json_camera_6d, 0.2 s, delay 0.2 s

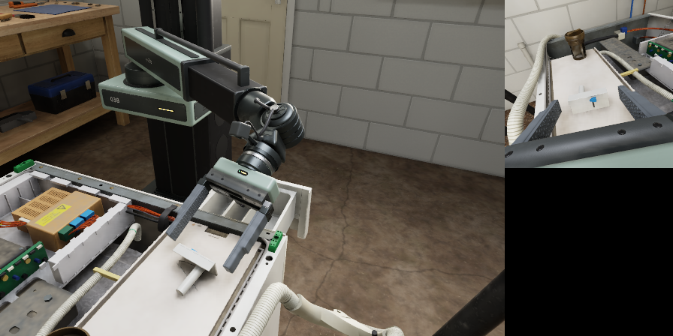R -77 120 551, -52 76 -39, -83 -34 44, 102. Camera 426, 2 -85 -52
{"arm": {"position": [-0.077, 0.120, 0.551], "rotation": [-0.207, -0.550, -0.809, -0.832, -0.337, 0.441], "gripper": 0.102}}

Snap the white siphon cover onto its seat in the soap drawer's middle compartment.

{"arm": {"position": [-0.079, 0.134, 0.556], "rotation": [-0.242, -0.494, -0.835, -0.833, -0.336, 0.439], "gripper": 0.102}}
